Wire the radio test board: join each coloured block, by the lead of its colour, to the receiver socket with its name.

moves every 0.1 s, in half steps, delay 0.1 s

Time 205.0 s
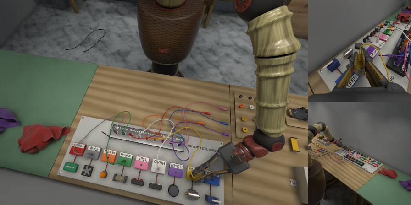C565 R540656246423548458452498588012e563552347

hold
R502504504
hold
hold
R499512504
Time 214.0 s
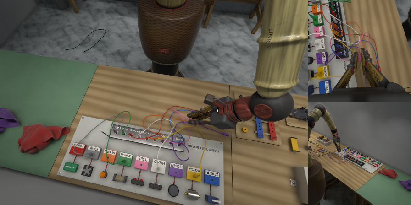C565 R536641296456588516533499594011e545506358

R388478440508478535500
R388490440506468533500
R388504440503458534500
R388514440502448533500
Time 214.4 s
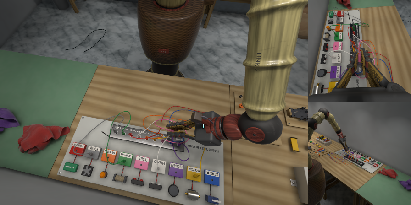C565 R514636283436576514520499598011e541515352

R392520438498442530500
R404526439496444527500
R422532441496448524500
R445536443495456518500
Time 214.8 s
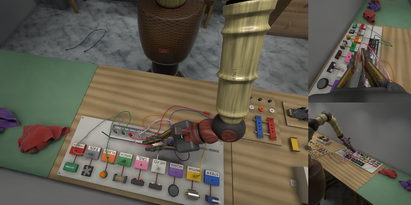C565 R493641270422561488485500599011e536520349

R464538446495462514500
R480536455496468509500
R490532462495474507500
R494524474497482505500
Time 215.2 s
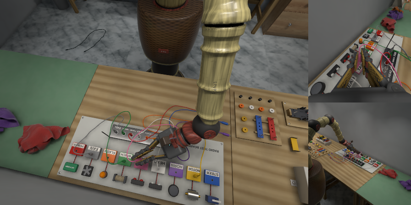C565 R485648259422552466460499592011e531528347

R496514485497488501500
R497504493
R498500499500498500500
R499498502
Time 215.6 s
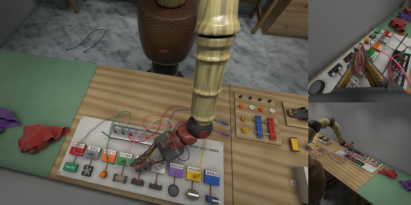C565 R484652255424550458452500588011e530532346

hold
hold
hold
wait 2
R498506503
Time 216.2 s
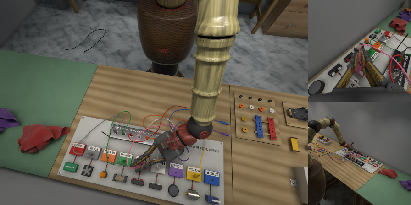C565 R484652255424550459452499588011e530532346

R498516503
R498520503
R501514503
R501510503
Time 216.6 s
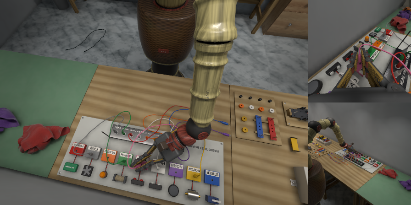C565 R484656255424550459452499588011e530535345

R502508504
R505506506
R509506508
R513504509
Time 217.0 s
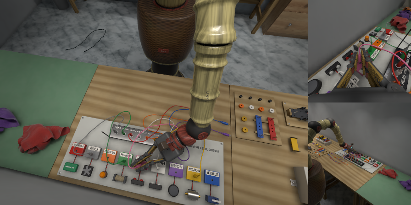C565 R484656255423549459452500588011e530536345

R516504511503498499500
R520506514504498498500
R519506511
R515506510503500495500
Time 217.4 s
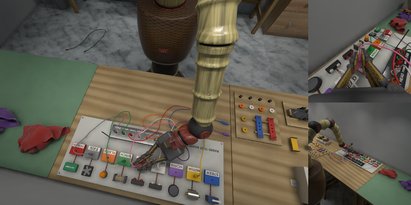C565 R486656256423548459452498588011e532536345

R510506507
hold
hold
hold
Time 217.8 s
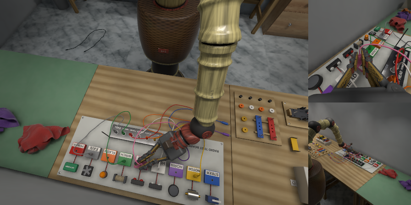C565 R487656257423549459452498588011e533536345

hold
hold
hold
R502512504
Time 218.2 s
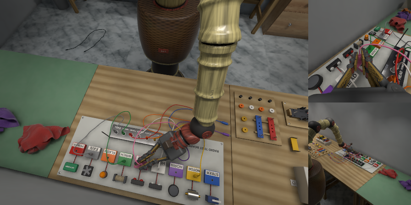C565 R487656257423549459452498588011e533536345

R501518503
R501524506
R504526505
R502524504
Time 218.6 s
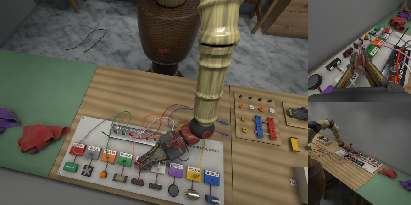C565 R487657257423549459452498588011e533537345

R501520503
hold
R501520506
hold
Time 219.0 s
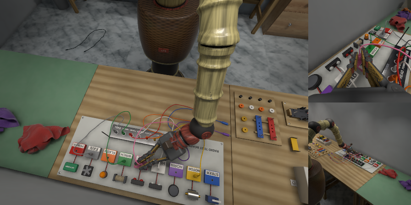C565 R487658257423549459452498588011e533538344

hold
hold
R499506504
R499496504
R499494504
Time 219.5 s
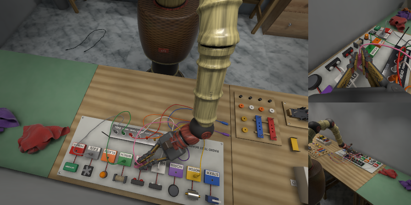C565 R487658257423549459452498588011e533538344

hold
hold
R501496503498500499510
R501496503500500500507
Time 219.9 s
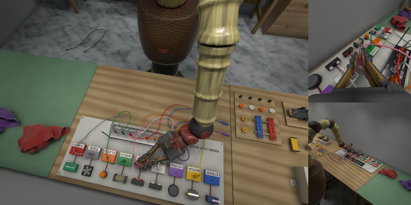C565 R487658257424550459452498588011e532536345

hold
hold
hold
hold
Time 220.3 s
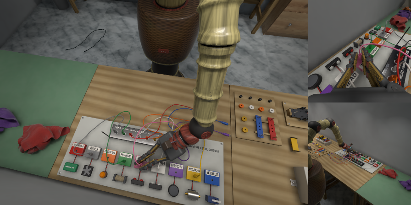C565 R487658257424550459452498588017e532536345

hold
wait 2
R507490507497500498500
R515480513
R534464521497500498500
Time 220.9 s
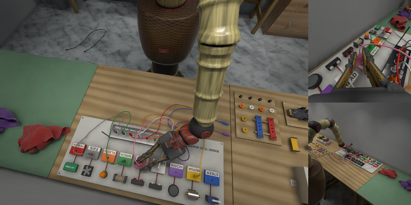C565 R487658257424550459452498588018e532536345

R548450529501500496506
R564432537504500491500
R573420543507504486500
R580420550511512476500
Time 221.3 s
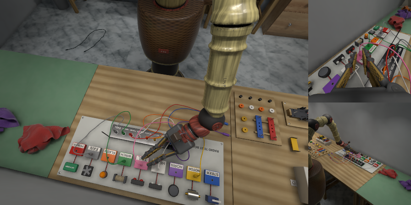C565 R497649262426553459451500587018e537525350

R585432556517522468500
R593450566520534458500
R600472574518546449500
R606490578516550445500
